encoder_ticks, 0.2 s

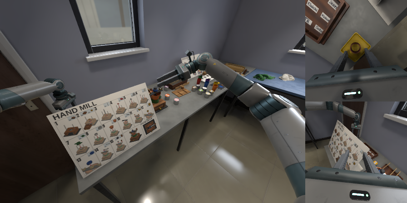R joints 83 28 -66 76 -53 67 -53, 692 24 359, -10 89 -45, 99 10 -1, 56. L joints 93 67 -105 73 94 -79 -81, 603 624 98, 0 0 -100, -100 -6 0, 68. Torso joints 703. Base. Camera 143 11 641, 78 8 -62, 10 -100 0
2989,2362,1297,2913,1445,2810,1449,56,3111,2811,855,2882,3121,1148,1128,68,703,0,0,2048

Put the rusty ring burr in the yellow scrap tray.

2989,2362,1297,2913,1445,2810,1449,56,3169,2861,876,3007,3105,1074,1205,68,703,0,0,2048
